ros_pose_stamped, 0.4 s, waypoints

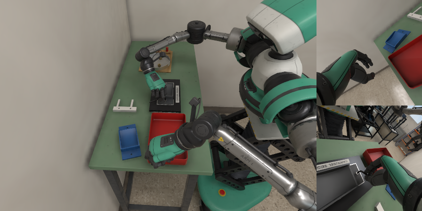R 495 -53 75, -5 5 -100, -62 78 7, 0, tips 16 39 124, 25 54 126, 6 53 125, -10 43 56, -22 41 51. L 464 332 169, 0 1 -100, -100 1 0, 21, tips 15 -29 124, 24 -65 125, 6 -64 125, -10 -40 66, -22 -39 60. Base. Camera 448 622 695, 6 -70 -71, -100 -7 -2
right_pose: {position: {x: 0.4950, y: -0.0531, z: 0.0748}, orientation: {x: 0.327, y: -0.944, z: -0.032, w: 0.016}}
right_gripper: {position: 0.0000}
right_thumb: {thumb_x: 0.0159, thumb_y: 0.0387, thumb_z: 0.1243}
right_index: {index_x: 0.0247, index_y: 0.0541, index_z: 0.1255}
right_middle: {middle_x: 0.0062, middle_y: 0.0533, middle_z: 0.1251}
right_ring: {ring_x: -0.0103, ring_y: 0.0430, ring_z: 0.0558}
right_little: {little_x: -0.0221, little_y: 0.0414, little_z: 0.0508}
left_pose: {position: {x: 0.4643, y: 0.3319, z: 0.1685}, orientation: {x: -0.704, y: 0.710, z: 0.003, w: 0.002}}
left_gripper: {position: 0.0209}
left_thumb: {thumb_x: 0.0151, thumb_y: -0.0286, thumb_z: 0.1243}
left_index: {index_x: 0.0238, index_y: -0.0646, index_z: 0.1252}
left_middle: {middle_x: 0.0058, middle_y: -0.0645, middle_z: 0.1254}
left_ring: {ring_x: -0.0097, ring_y: -0.0397, ring_z: 0.0659}
left_little: {little_x: -0.0217, little_y: -0.0387, little_z: 0.0599}
base: {forward: 0.0000, left: 0.0000, turn_left: 0.000}

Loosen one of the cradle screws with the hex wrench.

right_pose: {position: {x: 0.4787, y: -0.0433, z: 0.0737}, orientation: {x: 0.610, y: -0.792, z: -0.019, w: 0.025}}
right_thumb: {thumb_x: 0.0178, thumb_y: 0.0544, thumb_z: 0.1185}
right_index: {index_x: 0.0219, index_y: 0.0460, index_z: 0.1227}
right_middle: {middle_x: 0.0056, middle_y: 0.0460, middle_z: 0.1213}
right_ring: {ring_x: -0.0104, ring_y: 0.0432, ring_z: 0.0556}
right_little: {little_x: -0.0217, little_y: 0.0414, little_z: 0.0508}
left_pose: {position: {x: 0.4640, y: 0.3320, z: 0.1686}, orientation: {x: -0.704, y: 0.710, z: 0.002, w: 0.001}}
left_gripper: {position: 0.0208}
left_thumb: {thumb_x: 0.0153, thumb_y: -0.0287, thumb_z: 0.1243}
left_index: {index_x: 0.0238, index_y: -0.0639, index_z: 0.1252}
left_middle: {middle_x: 0.0058, middle_y: -0.0647, middle_z: 0.1255}
left_ring: {ring_x: -0.0097, ring_y: -0.0398, ring_z: 0.0658}
left_little: {little_x: -0.0216, little_y: -0.0387, little_z: 0.0598}
